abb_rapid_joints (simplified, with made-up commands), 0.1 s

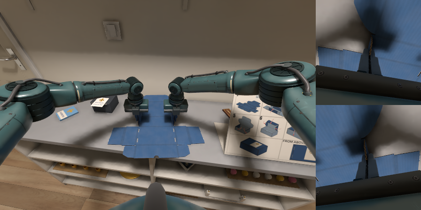R joints 98 15 -119 72 103 -65 53, 560 -93 42, 8 -2 -100, -1 -100 2, 2. L joints 90 19 -104 71 90 -75 53, 562 95 44, 9 2 -100, 0 -100 -2, 2. Torso joints 328. Base. Camera 115 -2 488, 79 -1 -62, -1 -100 0
T_ROB_R: MoveAbsJ [98.5,15.2,-119.4,71.6,102.8,-65.3,53.0], v10, fine, tool0;
T_ROB_R: g_MoveTo 2.3;
T_ROB_L: MoveAbsJ [90.0,18.6,-104.1,71.2,90.0,-74.6,53.5], v10, fine, tool0;
T_ROB_L: g_MoveTo 2.3;
Set_torso [327.7];
Set_base [0.0,0.0,0.0];

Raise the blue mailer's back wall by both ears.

T_ROB_R: MoveAbsJ [105.1,17.1,-126.3,90.9,82.1,-53.3,80.4], v800, fine, tool0;
T_ROB_R: g_MoveTo 0.0;
T_ROB_L: MoveAbsJ [93.9,26.3,-110.5,91.1,72.2,-63.0,70.0], v800, fine, tool0;
T_ROB_L: g_MoveTo 0.1;
Set_torso [326.3];
